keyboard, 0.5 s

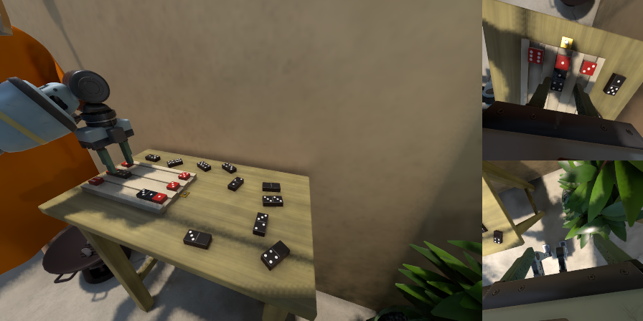R 290 121 65, 0 100 0, 92 0 -38, 110. L -355 245 406, 0 100 0, 32 0 95, 44. Base. Camera 295, 0 50 87, 100 0 0

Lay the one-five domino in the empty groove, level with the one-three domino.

L> d24 f1 w91 e2 x1
